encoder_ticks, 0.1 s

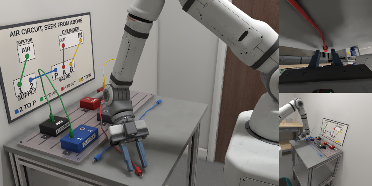R joints -13 47 115 44 61 17, 395 213 23, -56 50 -66, -67 -74 0, 32. Torso joints 544. Base. Camera 110 782 495, 41 -84 -37, -90 -43 -1
1906,2581,3352,2550,2740,2247,32,544,0,0,2048

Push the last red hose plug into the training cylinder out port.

1906,2594,3349,2555,2732,2238,32,544,0,0,2048
